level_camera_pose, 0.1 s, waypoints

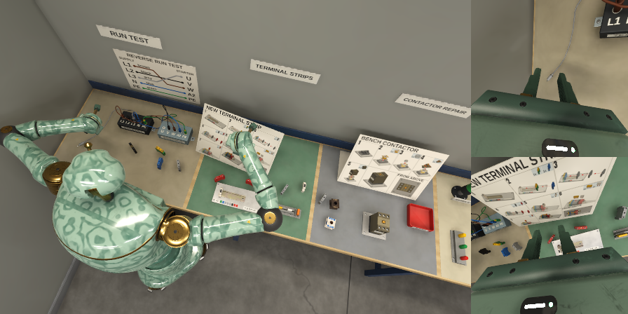R 60 1101 555, 2 93 38, 93 13 -35, 34. L -689 1239 729, -45 79 42, 74 59 -33, 34. Base. Camera 1415, 3 91 42, 100 -4 0
R515775389502593538593513465034 L328810432455579542574559467034 B500500500

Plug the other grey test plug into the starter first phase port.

L318814431446583516569554451035
